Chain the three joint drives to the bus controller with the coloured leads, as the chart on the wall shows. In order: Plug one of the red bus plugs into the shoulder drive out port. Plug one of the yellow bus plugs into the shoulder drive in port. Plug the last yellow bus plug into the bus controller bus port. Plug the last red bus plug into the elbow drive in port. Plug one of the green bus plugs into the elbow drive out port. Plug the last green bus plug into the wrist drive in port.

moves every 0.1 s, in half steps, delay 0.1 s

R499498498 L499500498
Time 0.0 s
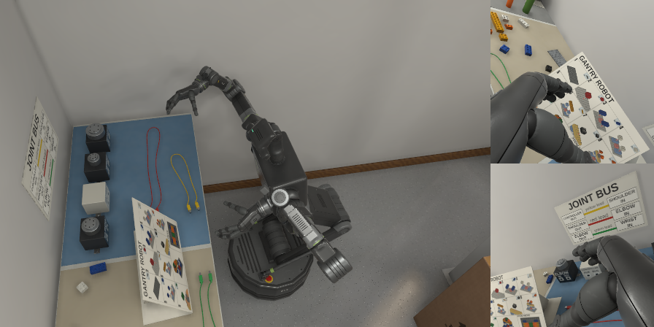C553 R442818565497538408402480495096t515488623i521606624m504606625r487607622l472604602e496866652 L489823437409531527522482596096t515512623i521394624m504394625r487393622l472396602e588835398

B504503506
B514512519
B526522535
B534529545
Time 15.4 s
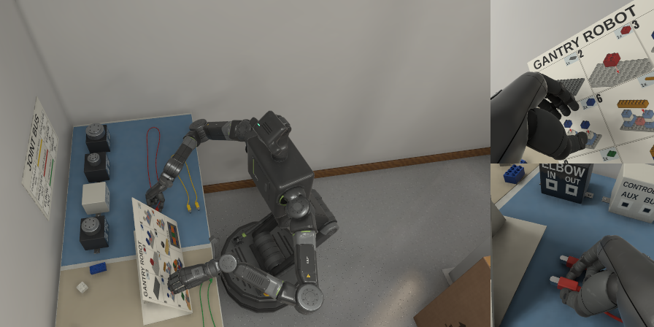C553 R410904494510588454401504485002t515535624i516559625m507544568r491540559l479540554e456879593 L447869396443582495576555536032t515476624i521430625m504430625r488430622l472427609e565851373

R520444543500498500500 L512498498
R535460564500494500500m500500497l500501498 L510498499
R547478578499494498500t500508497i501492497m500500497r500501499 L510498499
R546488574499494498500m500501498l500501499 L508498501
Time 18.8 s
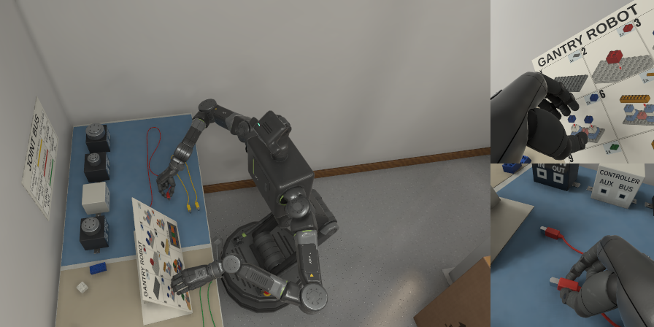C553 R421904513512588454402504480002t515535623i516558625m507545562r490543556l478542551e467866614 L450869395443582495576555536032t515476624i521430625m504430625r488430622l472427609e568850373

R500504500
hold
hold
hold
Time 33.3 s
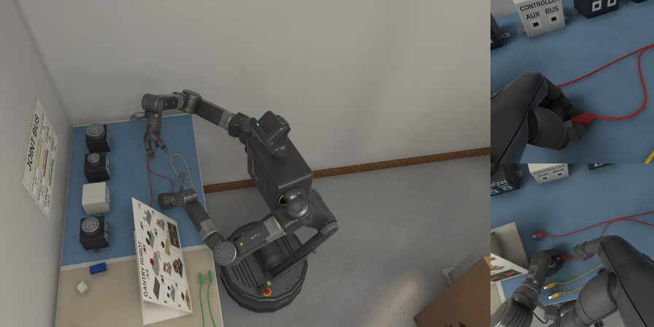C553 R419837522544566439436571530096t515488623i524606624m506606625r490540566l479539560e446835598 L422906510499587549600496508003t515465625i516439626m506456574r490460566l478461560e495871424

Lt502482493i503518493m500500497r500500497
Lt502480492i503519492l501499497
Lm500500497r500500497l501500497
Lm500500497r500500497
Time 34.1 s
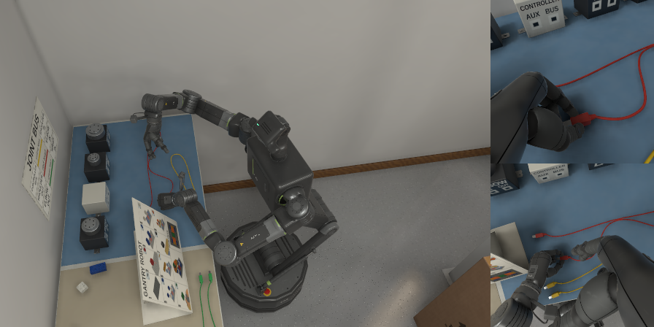C553 R419837522544566439436571530096t515488623i524606624m506606625r490540566l479539560e446835598 L422906510499587549600496508000t515463624i516440625m506456568r490460560l479461554e495871424

R510504487e503496503 L503476495
R515512474e504490505 L504454489500500503500e499482493
R522518461e503484503 L511438475501504507500m500500497r499499498l500499498e507482474
R529526450e499490498 L521442459502508514500
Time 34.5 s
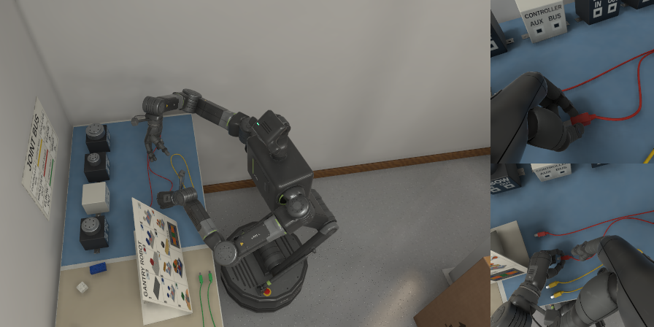C553 R420839519544566439436571530096t515488623i524606624m506606625r490540566l479539560e446834598 L422900508498587549600498508000t515463624i516440625m507456566r490459558l479460553e495869423

R531530440 L528452440504514523500
R533532436 L536466431506518529500
R533534436 L539474425507520533500m500499499r500498499l500499500
R534534438 L541480427507520533500
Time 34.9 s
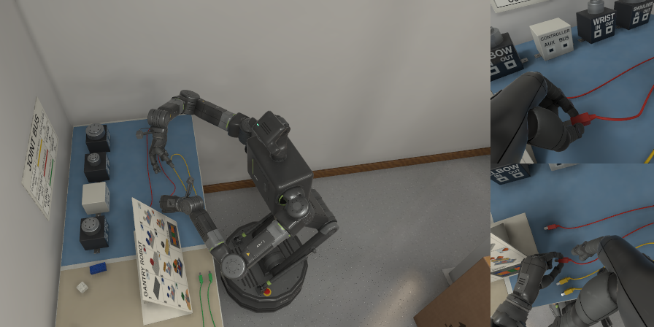C553 R426846507544566439436571530096t515488623i524606624m506606625r490540566l479539560e444833595 L427892497489585552599514498000t515463624i516440625m507456563r490458556l478459551e502869410

R534534438 L542482426505520535500
R534532438 L541482427505520535500
R534536438 L541480427507522533500
R533536436 L541482427507522533500
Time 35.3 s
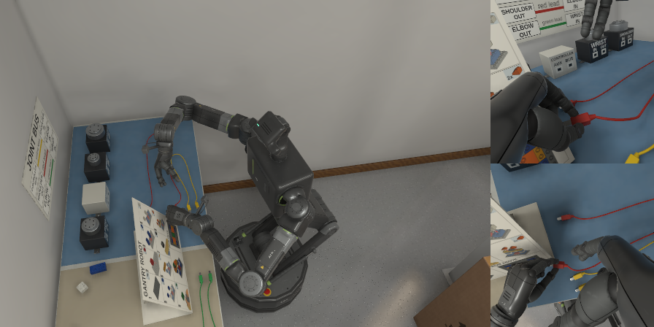C553 R432853495544566439436571530096t515488623i524606624m506606625r490540566l479539560e441835588 L435888482477579557592537486001t515463624i516440625m507455562r490457556l478458551e518870394

R533534436 L539482425507522533500
R532532439 L539482431507520533500e556398443
R529530447 L533480431506516532500e532366455
R525524455 L530482436505516527500e520374471
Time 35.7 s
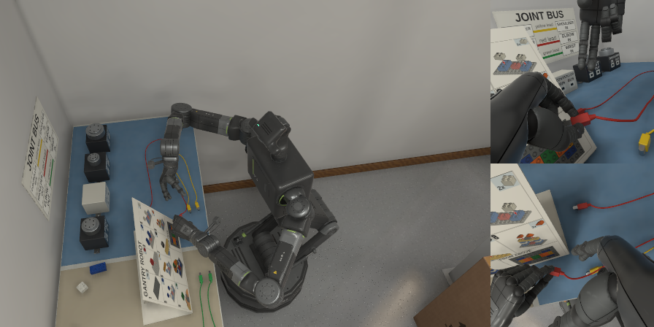C553 R438860482544566439436571530096t515488623i524606624m506606625r490540566l479539560e437838579 L442885469468570564578558476001t515463624i516440625m507455562r490457556l478458551e532859381

R520522465 L526486444504514523500e519412482
R516516469 L527488457504514520500e514446491
R513512478 L520492471503510513500e513474494
L510494487502506506500e506490498
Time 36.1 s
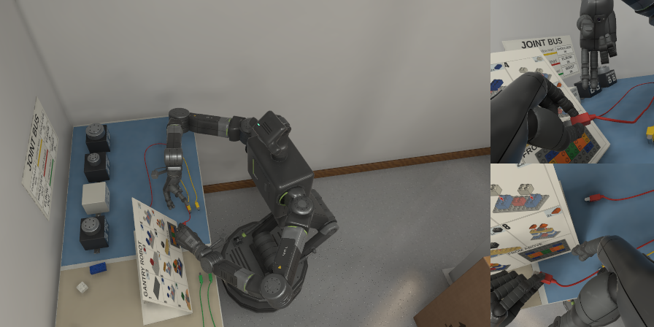C553 R442864475544566439436571530096t515488623i524606624m506606625r490540566l479539560e436839572 L446882458463563569565570471001t515463624i516440625m507455562r490457556l478458551e537841377

Le500498500
hold
hold
hold
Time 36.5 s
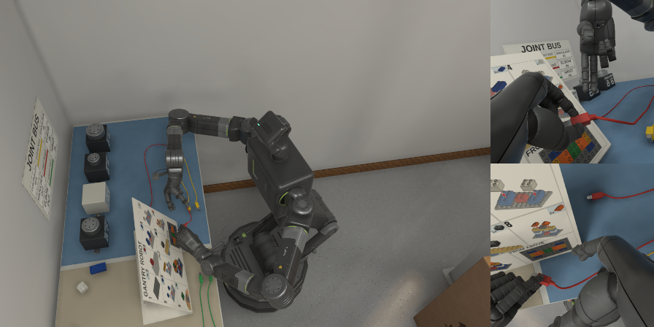C553 R442865474544566439436571530096t515488623i524606624m506606625r490540566l479539560e435839571 L447882457464562570564571471001t515463624i516440625m507455562r490457556l478458551e538840376

hold
R501496502 L503498503
L501498504
hold
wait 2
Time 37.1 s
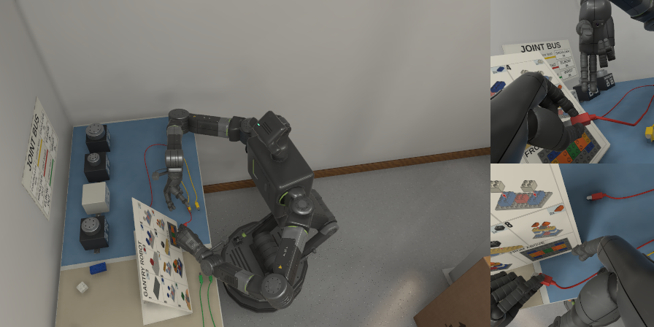C553 R442865474544566439436571530096t515488623i524606624m506606625r490540566l479539560e435839571 L447882457464562570564571470001t515463624i516440625m507455562r490457556l478458551e537840376

hold
R504516492497502505500
R505534481495502509500
R507548471492502512500
R507550468492504512500
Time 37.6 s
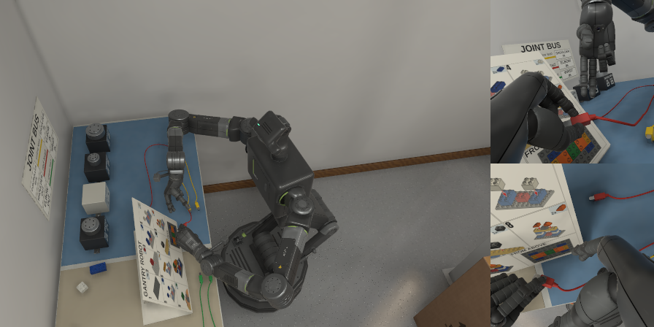C553 R442868472542566438434569529096t515488623i524606624m506606625r490540566l479539560e435841570 L447882457464562570564571470001t515463624i516440625m507455562r490457556l478458551e537840377

R510546471493504511500
R512536474
R513524478
R512520480
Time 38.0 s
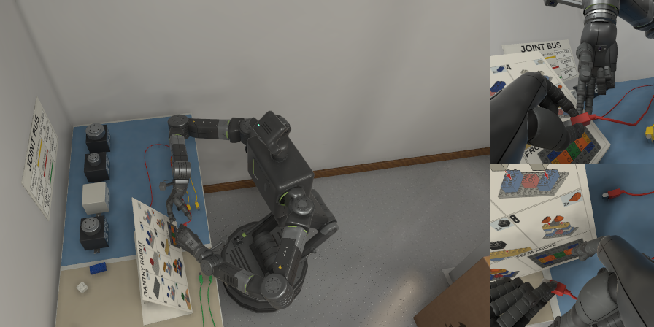C553 R443877466536566434430566527096t515488623i524606624m506606625r490540566l479539560e435846567 L447882457464562570564571470001t515463624i516440625m507455562r490457556l478458551e537840377

R512516483
R510516484
R508510491
hold
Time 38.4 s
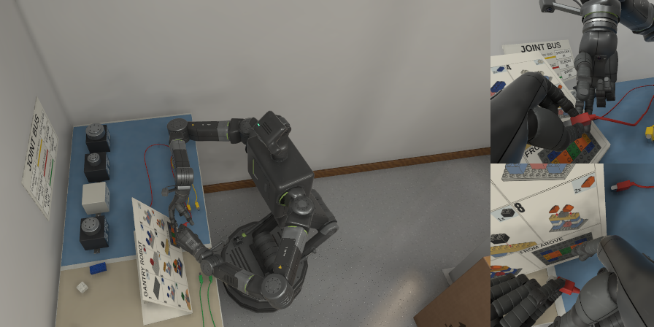C553 R445881462536566434430566527096t515488623i524606624m506606625r490540566l479539560e435848563 L447882457464562570564571471001t515463624i516440625m507455562r490457556l478458551e537840377

hold
hold
hold
R500496500506498501500t500507501i500497501m500497500
R499496498508494501500t500510501i500495501m500494500
